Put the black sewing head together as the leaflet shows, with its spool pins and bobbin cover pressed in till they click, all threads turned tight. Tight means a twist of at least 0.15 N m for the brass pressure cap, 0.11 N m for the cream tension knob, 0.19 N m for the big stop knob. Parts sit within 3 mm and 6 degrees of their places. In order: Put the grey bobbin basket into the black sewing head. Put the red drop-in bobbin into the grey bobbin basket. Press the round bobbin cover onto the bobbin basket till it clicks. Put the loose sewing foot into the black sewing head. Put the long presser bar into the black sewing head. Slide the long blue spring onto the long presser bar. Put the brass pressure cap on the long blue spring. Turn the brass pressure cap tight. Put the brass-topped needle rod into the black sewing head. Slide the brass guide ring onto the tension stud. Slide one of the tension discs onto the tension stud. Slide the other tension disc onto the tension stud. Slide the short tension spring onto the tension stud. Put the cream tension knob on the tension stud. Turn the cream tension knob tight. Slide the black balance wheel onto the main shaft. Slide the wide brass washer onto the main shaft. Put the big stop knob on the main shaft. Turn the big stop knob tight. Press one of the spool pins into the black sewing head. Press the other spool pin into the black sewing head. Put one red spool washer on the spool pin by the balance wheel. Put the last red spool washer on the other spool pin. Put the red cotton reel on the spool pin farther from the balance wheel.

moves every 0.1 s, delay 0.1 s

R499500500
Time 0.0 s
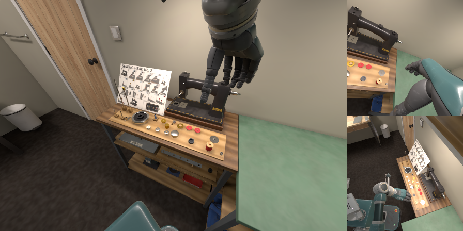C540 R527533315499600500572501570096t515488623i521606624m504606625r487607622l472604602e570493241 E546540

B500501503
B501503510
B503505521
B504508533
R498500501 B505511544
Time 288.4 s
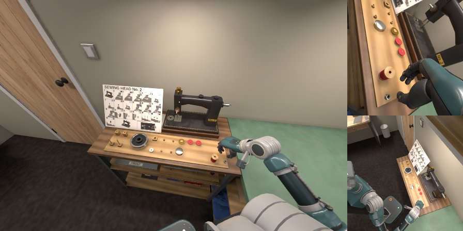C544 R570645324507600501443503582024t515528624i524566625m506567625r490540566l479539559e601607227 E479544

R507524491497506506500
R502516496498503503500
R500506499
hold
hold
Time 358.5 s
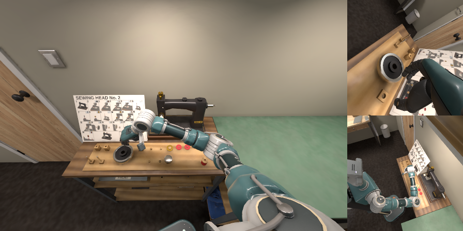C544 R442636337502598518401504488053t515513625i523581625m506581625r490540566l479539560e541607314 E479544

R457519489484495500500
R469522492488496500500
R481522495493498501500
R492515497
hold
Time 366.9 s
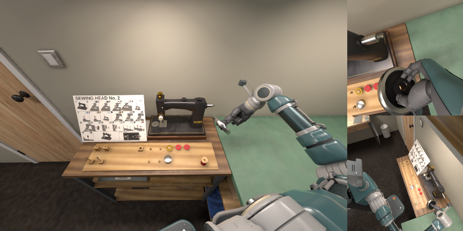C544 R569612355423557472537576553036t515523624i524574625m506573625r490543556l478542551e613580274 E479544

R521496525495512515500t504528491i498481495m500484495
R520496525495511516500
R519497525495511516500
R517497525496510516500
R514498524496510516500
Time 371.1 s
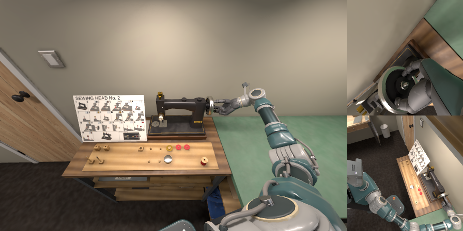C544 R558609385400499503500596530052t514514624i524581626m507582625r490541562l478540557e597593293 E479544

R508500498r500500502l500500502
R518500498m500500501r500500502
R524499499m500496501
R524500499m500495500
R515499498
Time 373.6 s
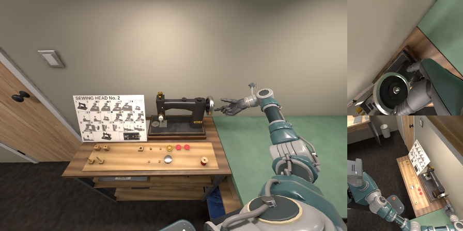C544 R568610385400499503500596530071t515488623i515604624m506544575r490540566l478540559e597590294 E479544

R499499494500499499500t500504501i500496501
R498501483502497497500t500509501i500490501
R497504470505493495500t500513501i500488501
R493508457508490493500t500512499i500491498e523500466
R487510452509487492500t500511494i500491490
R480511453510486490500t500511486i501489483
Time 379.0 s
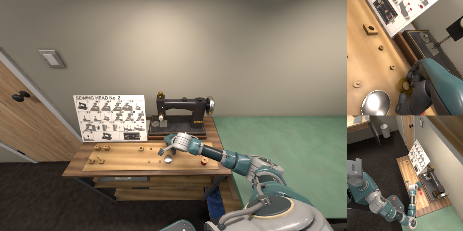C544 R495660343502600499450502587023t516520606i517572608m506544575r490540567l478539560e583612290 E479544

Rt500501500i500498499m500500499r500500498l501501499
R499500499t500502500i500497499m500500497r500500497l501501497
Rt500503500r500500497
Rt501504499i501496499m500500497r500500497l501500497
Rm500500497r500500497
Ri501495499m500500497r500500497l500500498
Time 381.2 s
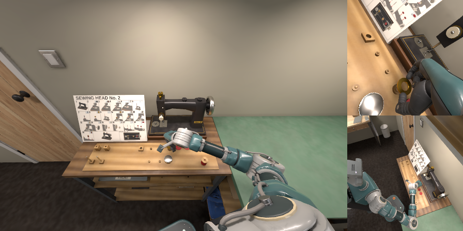C544 R495652343502600499450502587021t517521606i517571608m506544568r490542560l479540554e583610292 E479544

hold
hold
hold
R499500498
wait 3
R505497500497502502500
R513495502494505505500
R522492505491509507500
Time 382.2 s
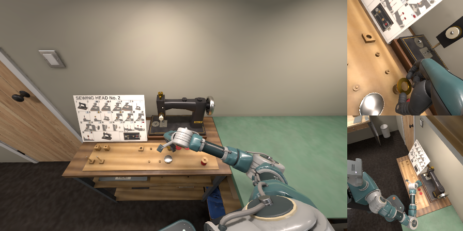C544 R496651343500600496452503588021t517521606i517571608m506544568r490542560l479540554e585608292 E479544

R527490505488511509500e525480495
R529489505487512510500
R530489506487512510500
R530490505487512510500
R530490505487512510500
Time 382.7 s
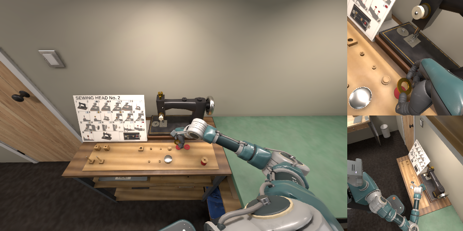C544 R509646346481596478469516594021t516521606i517571608m506544568r490542560l479540554e597598288 E479544

R530490505486512510500
R530490505486512510500
R530490505487512510500
R530490504487511509500
R530490504487511509500
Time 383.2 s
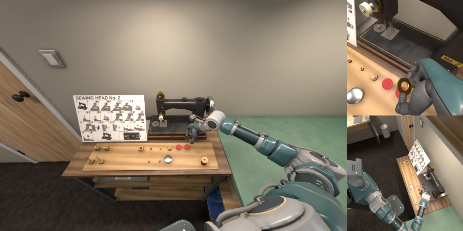C544 R524641348458583463485534593021t516521606i517571608m506544568r490542560l479540554e607586283 E479544

R529491505487512510500
R529491505487512510500
R529490505487512510500
R529490505486512510500
R529490506486512510500
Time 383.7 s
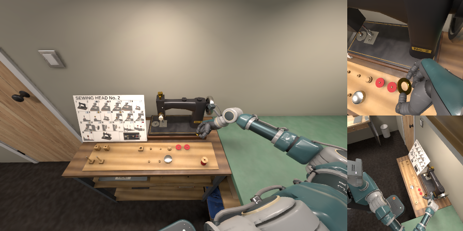C544 R538636351436564457496553585021t516521606i517571608m506544568r490542560l479540554e612577279 E479544

R528490507487512510500
R527489508488512510500
R526489509488512510500
R525488511487512510500
R524487512487513510500
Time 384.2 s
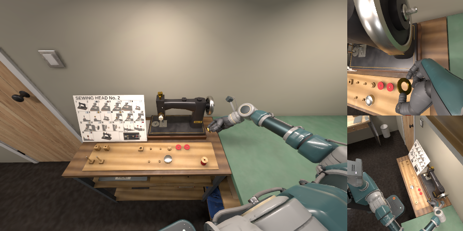C544 R552630356418541461502571571021t516521606i517571608m506544568r490542560l479540554e612576278 E479544

R523486515488513510500
R522485517489513510500
R520483520489514510500
R518481525489515510500
R514479531490515510500
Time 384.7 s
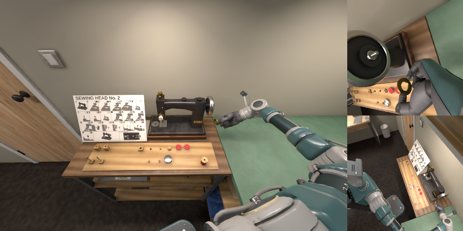C544 R563621366405519477503585553021t516521606i517571608m506544568r490542560l479540554e610580281 E479544

R507478537492515509500
R500477538493515508500
R489482529495511506500
R481488517497507504500
R484494506
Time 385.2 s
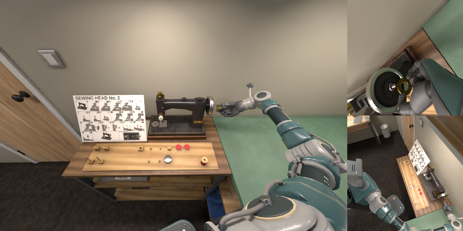C544 R563611384400503498502591541021t516521606i517571608m506544568r490542560l479540554e602584290 E479544

hold
hold
hold
hold
hold
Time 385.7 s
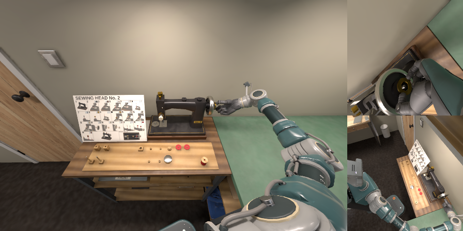C544 R560610385400502500502591541021t516521606i517571608m506544568r490542560l479540554e602584291 E479544

R495499498
R492499497
R491499497
R493499498
R494498498
R495499498
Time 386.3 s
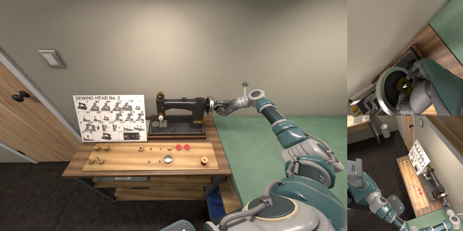C544 R557610385400502500502591541021t516521606i517571608m506544568r490542560l479540554e602585290 E479544

R497499498
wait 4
Rt500501500r500500501l500500501
Ri500499500r500500501
Rt500499500i500501500r500500499l500500499
Rt500498500r500500499l500500499
Rt500497500i500502500
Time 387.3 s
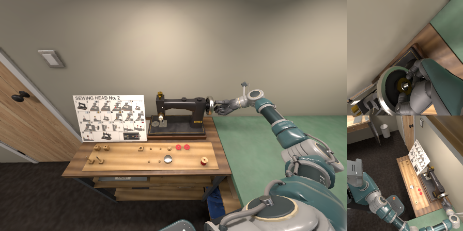C544 R557610385400502500502591541022t517521606i517572608m506544568r490541559l478540554e602585290 E479544

Rt499497500i499503500
Rt499497500i499504500
Ri499504500m500500501r500500501l500500501
Ri500503500m500500504r500499503l501499503
R499499499m500499505r500498503l501499504
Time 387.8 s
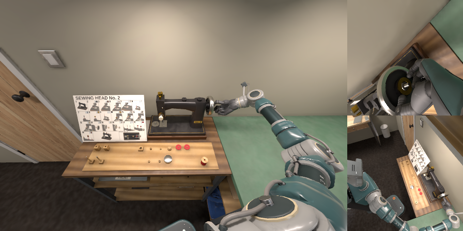C544 R557610385400502500502591541029t516517607i516577608m506544569r490541561l479540555e602585290 E479544

Rr500498503l500499504
Rm500500502r500500502l500500502
Rm500500502r500500502l500500502
hold
Rr500500502
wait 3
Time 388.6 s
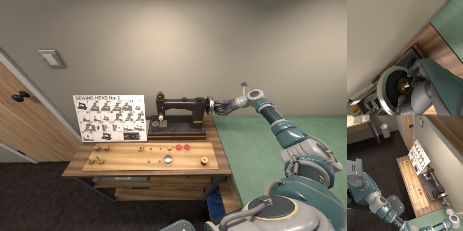C544 R556610385400502500502591541029t516517607i516578608m506543574r490540566l479539560e602585290 E479544

R499498497
hold
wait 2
R506500499
R514500499
R523499499
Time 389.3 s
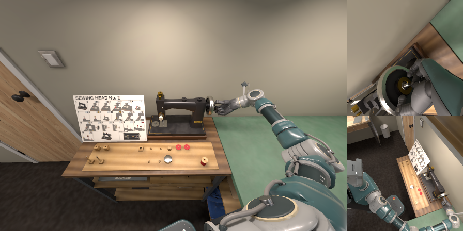C544 R558610385400502500502591541029t516517607i516578608m506543574r490540566l479539560e603585290 E479544

R527499498
R525500498
R518500498
R509499499
hold
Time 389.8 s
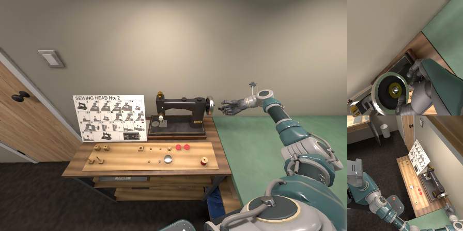C544 R570610385400502500502591541029t516517607i516578608m506543574r490540566l479539560e602583292 E479544

hold
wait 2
Rt501498504i500503506m500500504
Rt504491512i501512514m499505522
Rt500482516i504521515m499529543
Rt498476512i505521509m500552543
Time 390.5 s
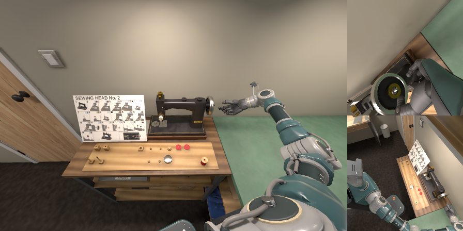C544 R570610385400502500502591541040t518511616i516587619m505545590r490540566l479539560e602583292 E479544

Rt499482504i505511503m501554525
Rt499490500i504503501m501533506
Rt499496499i503502500m501516500
hold
Rm500503500
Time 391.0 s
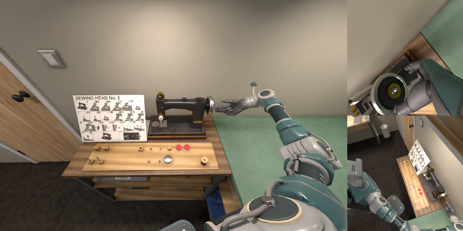C544 R570610385400502500502591541096t515488623i524605625m506605625r490540566l479539560e602583292 E479544

R499500495502499499500t500509501i500494501m500494500
R500500491504496498500t500514502i500488501m500488500
R501501486507493496500t500515501i500489500m500489500e505495494
R501502482511491494500t500512500i500494499m500489500
R501503478513489492500t500510500i500493499m500488500
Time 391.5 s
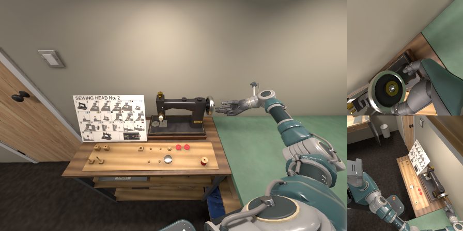C544 R570611382400506493502588547075t515503625i524592626m506595625r490540566l479539560e605582289 E479544

R500504476514488492500t500505500i500491500m500490500
R499503476514488492500t500505500i500499500m500500499
R497504477514488492500t499500500i500499500m500499500
R494504477514488492500i500499500m500498500
R492505478513488492500t500504500i500496500m500495500r500501498l500500499
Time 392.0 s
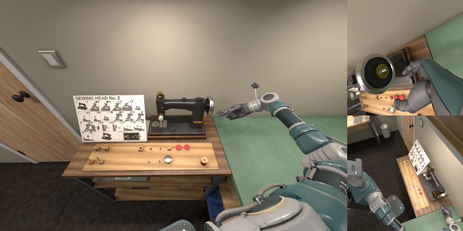C544 R570614370406524476501573568060t515511625i524586626m506586625r490540566l479539560e611577280 E479544

R491504478513488492500t501500500i500499500m500499500r500501500l501500500
R489505478513487493500t500501500i500499500m500499500l501500500
R487505478514487492500t500498500i500499500l500500501
R484506479514488492500
R482506479513488492500
